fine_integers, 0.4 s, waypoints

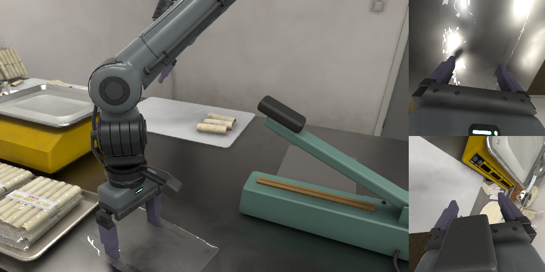R 311 -60 175, 57 -5 -82, 82 -7 57, 94. L 463 511 13, 0 0 -100, 83 56 0, 94. Base. Camera 502 974 433, -32 -84 -43, -94 35 1
31096,-6009,17453,19451,17793,5596,9400,46347,51076,1304,-14744,-27733,-17,9391,0,0,0

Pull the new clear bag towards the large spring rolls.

31055,-6039,17452,19448,17790,5590,9400,42867,48388,1103,-18808,-25156,-19,9400,2,-3,0
